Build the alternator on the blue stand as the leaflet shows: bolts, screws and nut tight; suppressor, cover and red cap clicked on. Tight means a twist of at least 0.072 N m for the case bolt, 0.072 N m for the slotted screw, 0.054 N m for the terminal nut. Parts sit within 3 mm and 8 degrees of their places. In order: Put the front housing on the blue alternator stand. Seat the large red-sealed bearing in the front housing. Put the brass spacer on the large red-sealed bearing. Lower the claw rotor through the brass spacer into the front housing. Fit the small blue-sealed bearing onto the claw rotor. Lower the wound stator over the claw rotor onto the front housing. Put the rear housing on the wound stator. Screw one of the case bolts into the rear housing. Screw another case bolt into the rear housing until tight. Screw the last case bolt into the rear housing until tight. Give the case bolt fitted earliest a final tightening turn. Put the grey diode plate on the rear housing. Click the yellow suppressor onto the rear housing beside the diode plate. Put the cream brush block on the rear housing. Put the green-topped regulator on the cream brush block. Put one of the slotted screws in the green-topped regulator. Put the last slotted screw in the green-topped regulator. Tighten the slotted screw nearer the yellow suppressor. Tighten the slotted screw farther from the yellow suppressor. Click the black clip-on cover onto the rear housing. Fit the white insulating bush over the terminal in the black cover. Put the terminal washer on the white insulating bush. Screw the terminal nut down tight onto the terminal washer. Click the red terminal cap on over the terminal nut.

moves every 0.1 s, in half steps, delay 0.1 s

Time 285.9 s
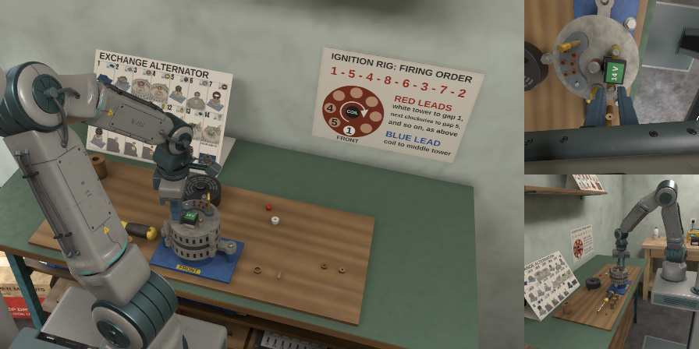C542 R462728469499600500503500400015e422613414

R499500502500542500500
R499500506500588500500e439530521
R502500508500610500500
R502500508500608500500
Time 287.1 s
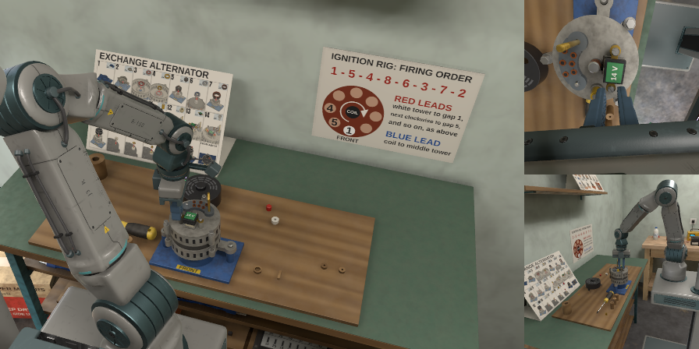C542 R462728468499600500502500400015e422613414

R501500504500540500500
R501500506500588500500
R502500508500612500500
R504500507500608500500
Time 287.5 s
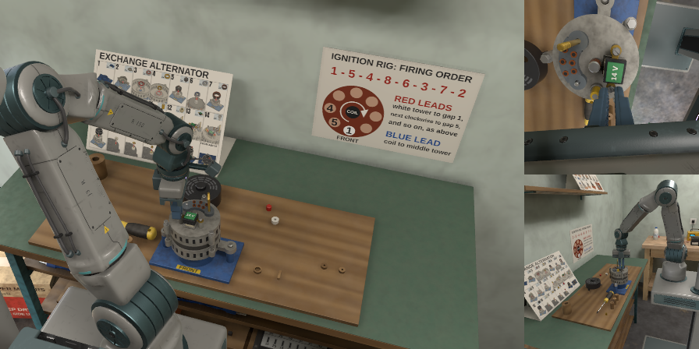C542 R462728469499600500485500401008e419615415

R503500505500570498500e451534520
R502500501500522498510
R500500498502460500507
R499500494502412500500
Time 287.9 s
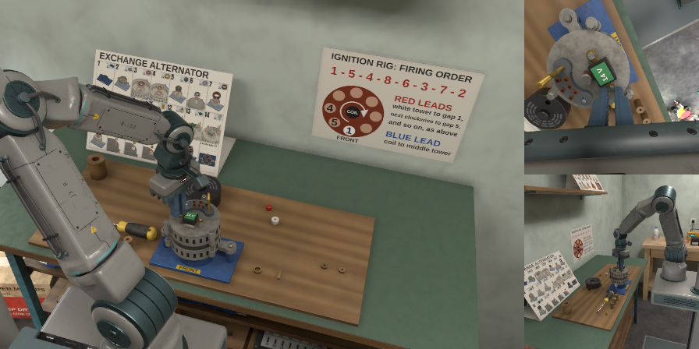C542 R462728470499600500439499421013e410621419

R498500492500388500500
R498500492500392500500e562464477
R499500496500432500500
R500500498500480500485
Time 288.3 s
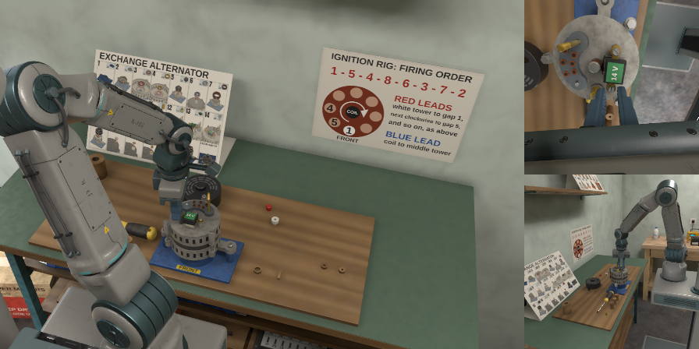C542 R462728469499600500503500400015e422613414

R499500502500540500500
R499500506500588500500
R502500508500612500500
R502500508500608500500
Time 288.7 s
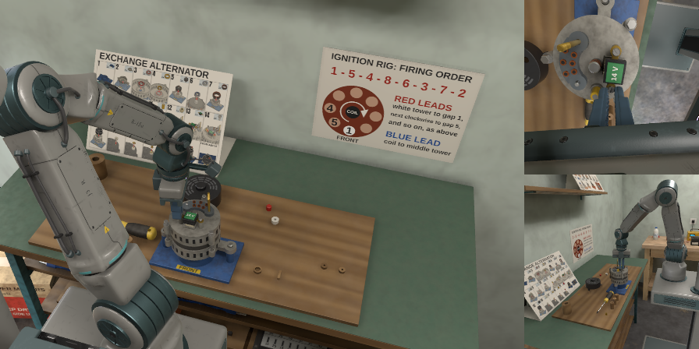C542 R462728469499600500485500401008e419615415

R501500506500570500500
R500500502500520500510
R500500498500458500507e518486491
R497500495500412500500
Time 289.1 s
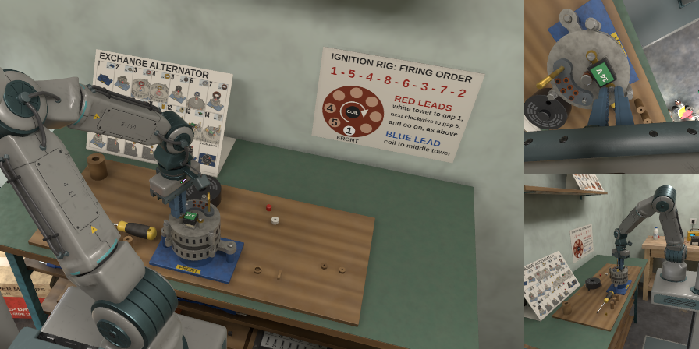C542 R462728470499600500439500421016e410620418

R498500492500390500500
R499500494500392500500
R501500496500430500500
R500500498500480500485
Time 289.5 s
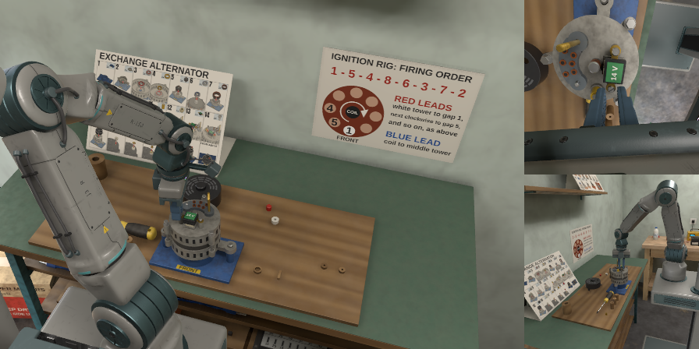C542 R462728469499600500502500400015e422613414

R500500502500540500500
R499500506500588500500e439532521
R502500508500612500500
R502500508500608500500
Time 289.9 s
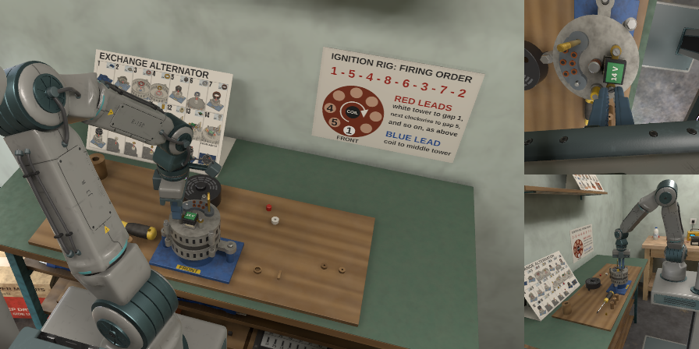C542 R462728469499600500485500401008e418615415

R501500506500570500500
R500500502500520500510
R500500498500458500507
R497500497500412500500
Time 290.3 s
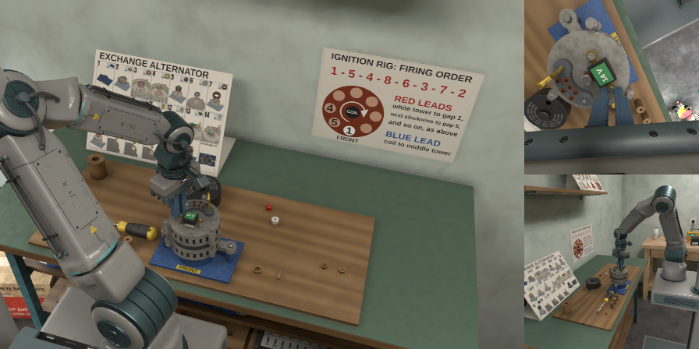C542 R462728470499600500439499421008e410621419

R498502492500390500500
R498500492500392500500e564464474
R499500496500430500500e539480484
R500500500500480500485
